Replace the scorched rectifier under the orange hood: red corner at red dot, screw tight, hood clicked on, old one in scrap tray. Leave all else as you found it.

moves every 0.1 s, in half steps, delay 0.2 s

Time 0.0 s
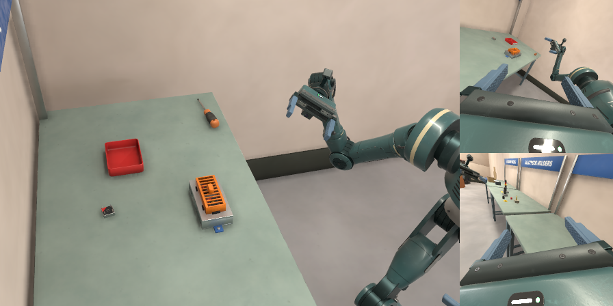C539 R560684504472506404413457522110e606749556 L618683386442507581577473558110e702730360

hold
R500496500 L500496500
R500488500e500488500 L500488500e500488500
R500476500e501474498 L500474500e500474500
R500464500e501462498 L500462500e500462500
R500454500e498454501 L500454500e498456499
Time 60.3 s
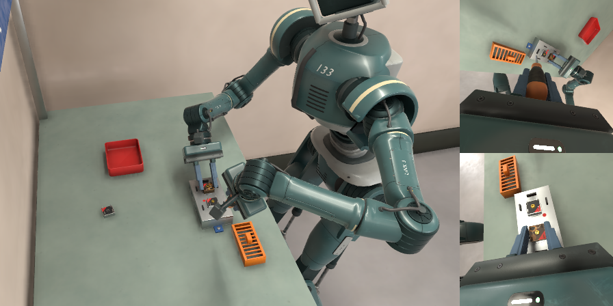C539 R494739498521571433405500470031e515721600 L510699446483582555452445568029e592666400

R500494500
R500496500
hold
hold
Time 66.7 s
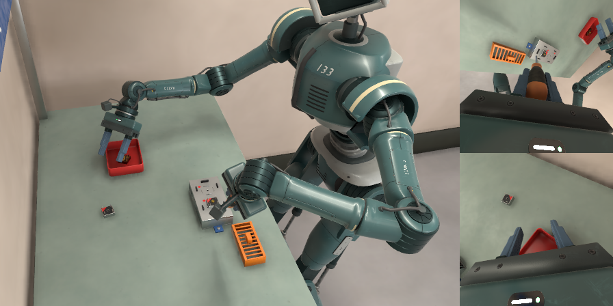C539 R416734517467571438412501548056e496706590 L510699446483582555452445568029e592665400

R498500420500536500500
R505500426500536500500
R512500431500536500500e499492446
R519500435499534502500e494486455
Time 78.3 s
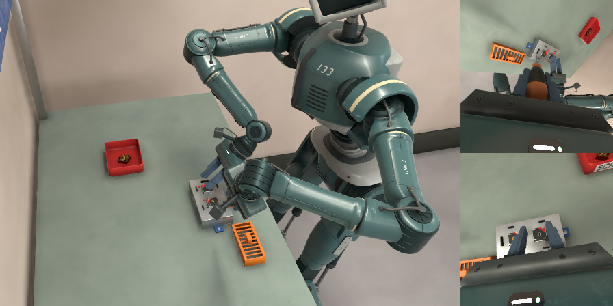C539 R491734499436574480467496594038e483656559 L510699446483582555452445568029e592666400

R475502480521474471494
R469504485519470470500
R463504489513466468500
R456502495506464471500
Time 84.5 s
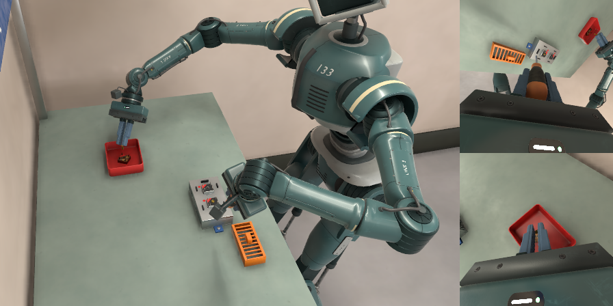C539 R424731537484571431403500523008e489671622 L510699446483582555452445568029e592666400

R575488455500482500500
R588496446498480499500
R593500444498478499500
R595502444501478498500
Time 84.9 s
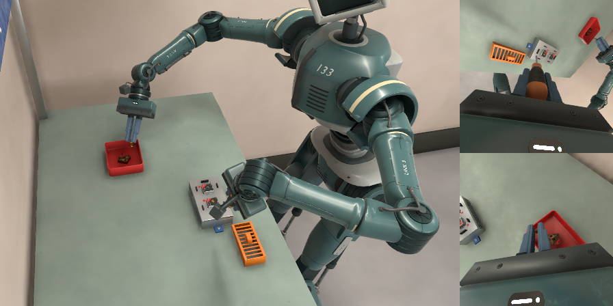C539 R440726529492571430401499511008e490669624 L510699446483582555452445568029e592666400

R595500444501478498500
R595498444500480500500
R595500446500480500500e489492482
R595500446500478500500e484492475
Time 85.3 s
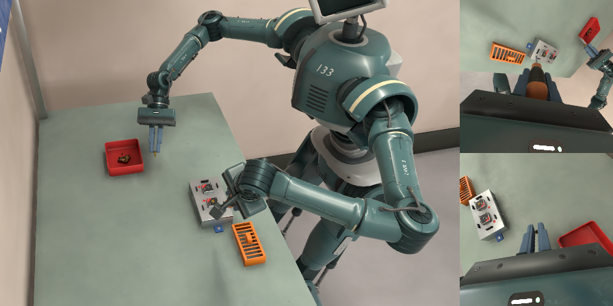C539 R458726519502571429400500497008e489669622 L510699446483582555452445568029e592666400

R595500446498478499500
R594502448500480500500
R590500447500480500500
R577506456500482500500
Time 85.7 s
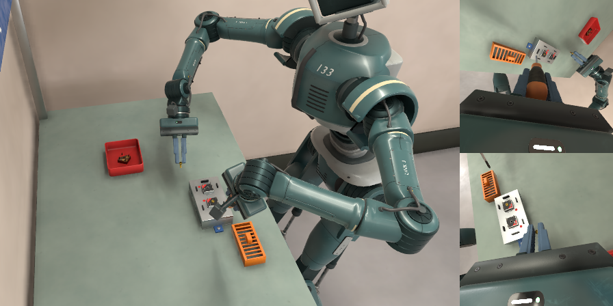C539 R481727506514571431402500480008e486668616 L510699446483582555452445568029e592666400

R557518469501488498500
R532524482501492498500
R512526493
R502522499
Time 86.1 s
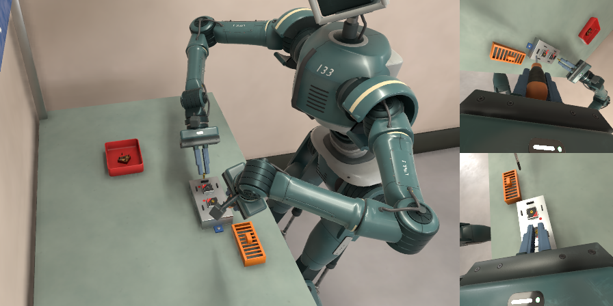C539 R493729500521571433404500471008e484671609 L510699446483582555452445568029e592666400

R500514500
hold
hold
R500500500
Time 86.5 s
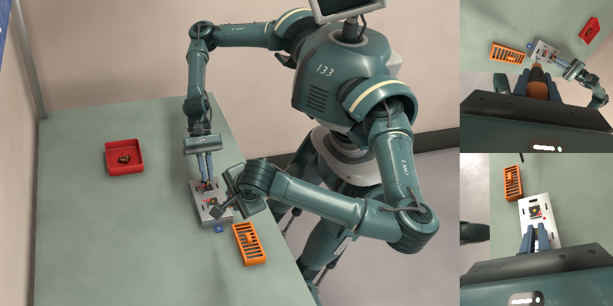C539 R494733499521571433405500470008e484672608 L510699446483582555452445568029e592666400

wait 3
R502502501
R502506499
R502510499
R501510498
R500510500
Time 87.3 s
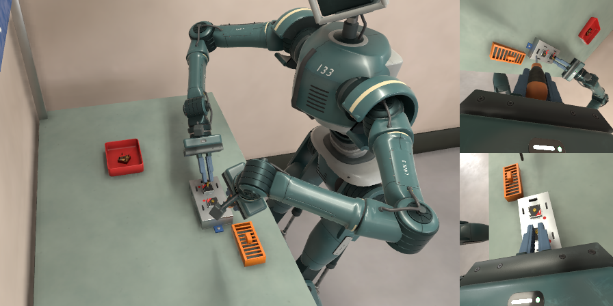C539 R495734499521571433405500470008e484673608 L510699446483582555452445568029e592666400

R500508500
hold
R500502500
hold
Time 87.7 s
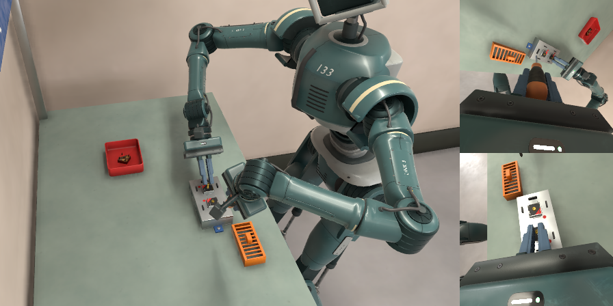C539 R495736499521571433405500470008e484674608 L510699446483582555452445568029e592666400

hold
R500502500
R500506500
R500510500
R500508500
hold
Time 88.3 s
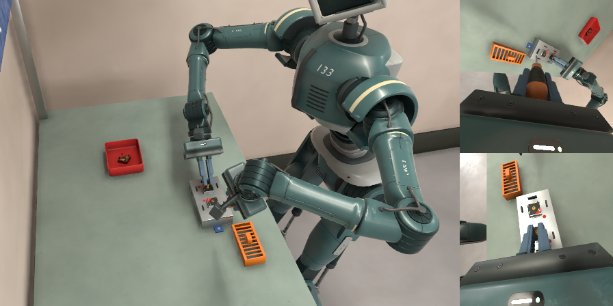C539 R494737499521571433405500470008e484675608 L510699446483582555452445568029e592666400

R499502502
hold
hold
R500500500500500500509
hold
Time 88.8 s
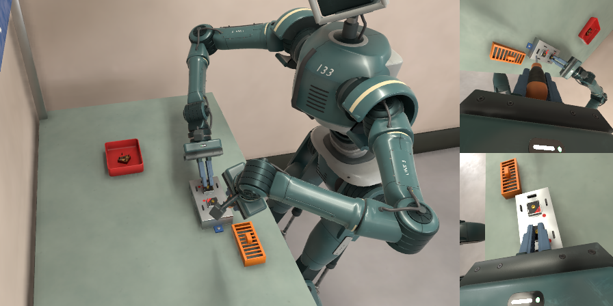C539 R494738499521571433405500470008e484675608 L510699446483582555452445568029e592666400

hold
hold
L500498500
L499492502
L497486510496498499500
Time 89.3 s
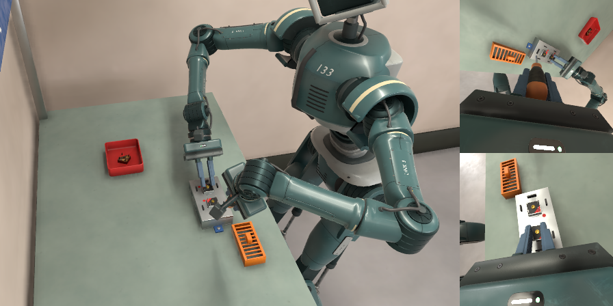C539 R494738499521571433405500470017e484675608 L510699446483582555452445568029e592666400

R500494500 L492484529490494497500
R500486500 L484486547487492494500
R499476504498500499500e498482506 L478492571479490492500
R496470513496500499500 L473498586474486490500
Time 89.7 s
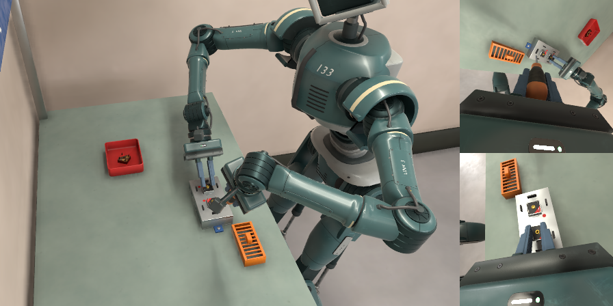C539 R494737499521571433405500470017e484674608 L508697450483585550449449569029e587665401

R489474537490500499500 L470500596474484490500
R485482560485502496500 L470502597474484488500
R479490579481502494500 L472502598473484486500
R476494589477500493523 L472500596473484486500
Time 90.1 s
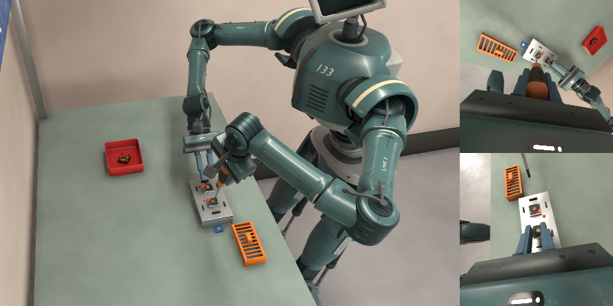C539 R493731504522567429405500470017e488673618 L502696469486594532439466572029e564663407

R477498587477500493500 L472500596475486486500
R481500574481500494500 L475502595477486485500
R487504546488500497500 L479508581479488488500
R493504523494500498500 L484512562484490491500
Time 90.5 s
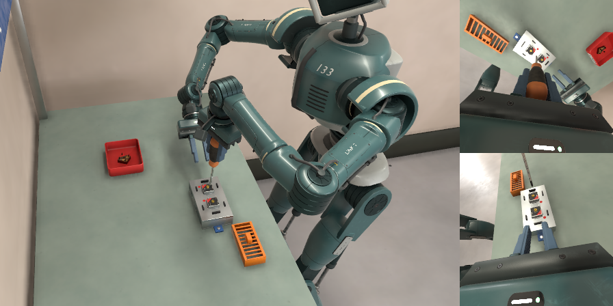C539 R488730522524554419404500471032e500677635 L496697489494599511429488569029e539658425

R498502508 L489518537491494495500
L495522517497498497500
L498518506
L499512502
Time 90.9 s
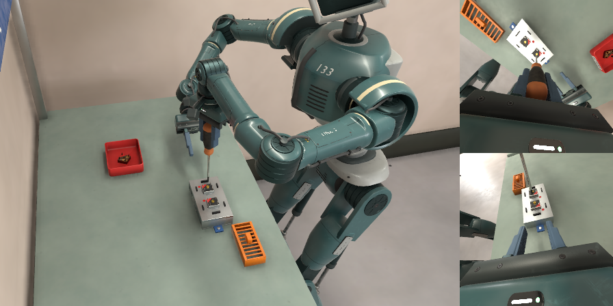C539 R486731527525550417404500471040e503678637 L493700500500600500424500565029e530657436

hold
hold
hold
hold
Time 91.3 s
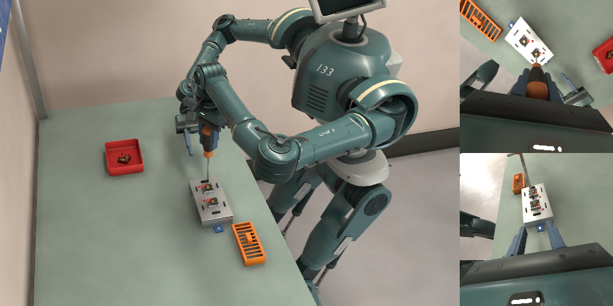C539 R486731527525550417404500471040e502678637 L492702501500600500424500565029e530658436

hold
L501506498
L501512498
L501514498
L501514498
L500514500
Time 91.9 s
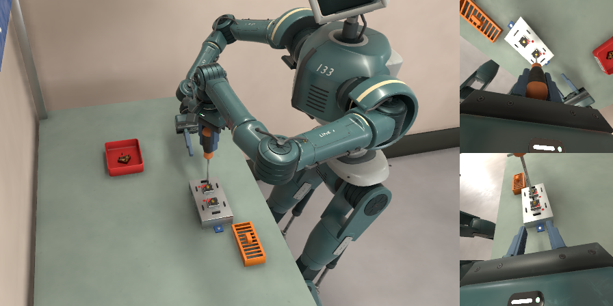C539 R486731527525550417404500471040e502678637 L493704501500600500424500565029e530659436

L500510500500506500500
L500508500500542500500
L500508500500582500500
L500508500499600502500
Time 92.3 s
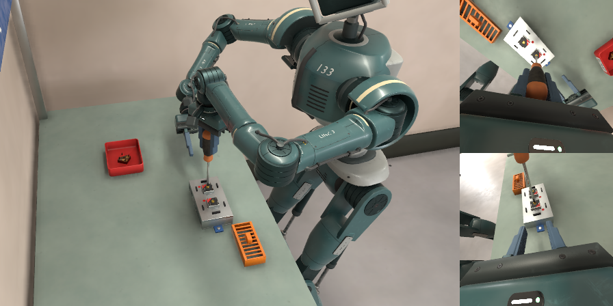C539 R486731527525550417404500471040e502678637 L493705500500600500433500574029e530659436

L501508498499604502500
L501508498500604500500
L501508498500606500500
L501508498500606500500
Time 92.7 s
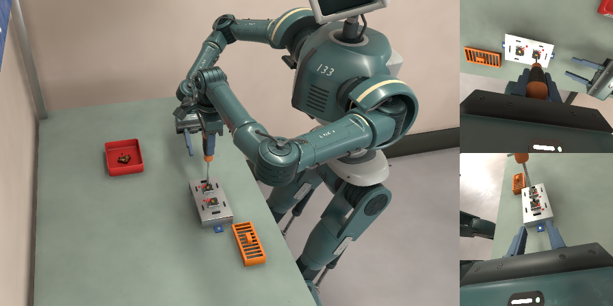C539 R486731527525550417404500471040e502678637 L493705500500600500491500600029e531659436

L501508498500606500500
L501508498500604500500
L501508498500604500500
L501508498500606500500
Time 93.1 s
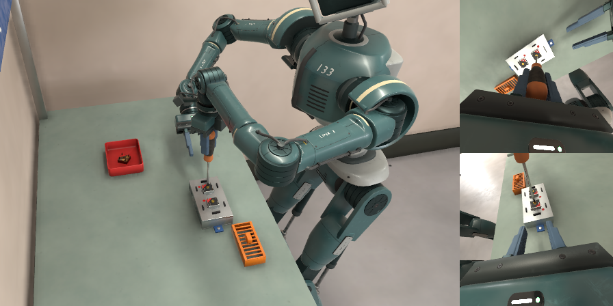C539 R486731527525550417404500471040e502678637 L493706500499600500563500577029e531659435

L500508500500606500500
L500508500500606500500
L498508499500606500500
L498508499500606500500
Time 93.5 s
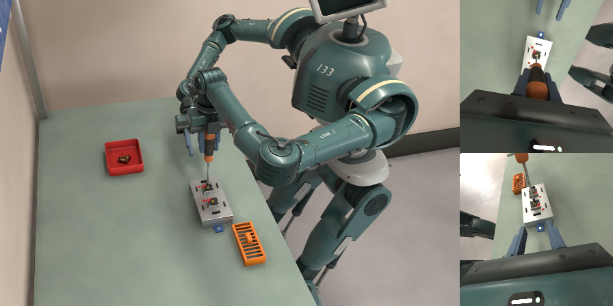C539 R486731527525550417404500471040e502678637 L493706500499600500599500512029e531659435

L500508500499604502500
L500508500499604502500
L500508500500606500500
L498508499500606500500
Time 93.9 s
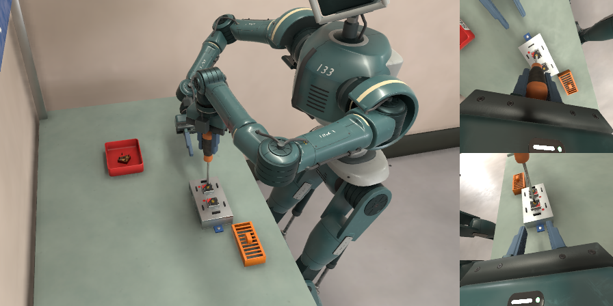C539 R486731527525550417404500471040e502678637 L493706500500600500579501439029e531659435

L500508500499606502500
L500508500499604502500
L500508500500604500500
L498508499500606500500
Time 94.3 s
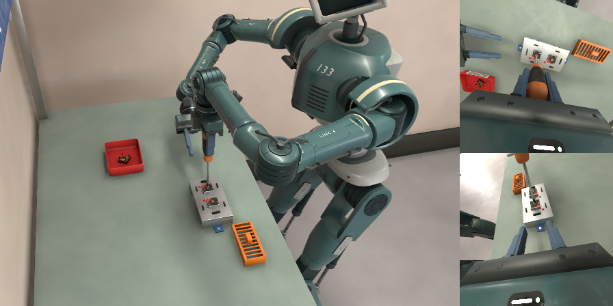C539 R486731527525550417404500471040e502678637 L492706500500600500514500401029e531659436

L500508500499600502500
L500508500499562502500
L500508500500524500500
hold
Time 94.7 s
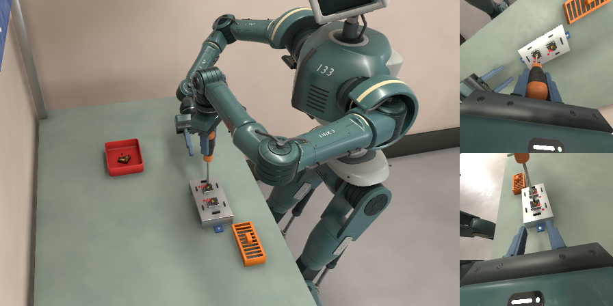C539 R486731527525550417404500471040e502678637 L492706501500600500446500416029e530659436

hold
L500498500
L500490500500492500500
L500488500500454500500
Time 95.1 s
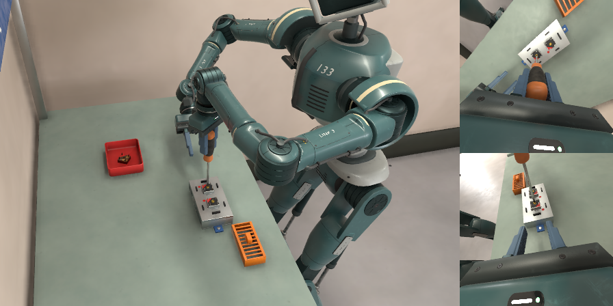C539 R486731527525550417404500471040e502678637 L492706500500600500442500418029e530659436

L502492501500412500500
L501498498501392498500
L501500498501388498500
L500500500501388498500
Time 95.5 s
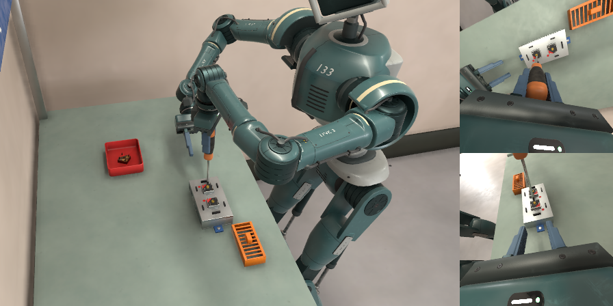C539 R486731527525550417404500471040e502678637 L492704500500600500503500400029e531658436

L500500500499388498500
L500500500499390498500
L500500500500388500500
L500500500500388500500
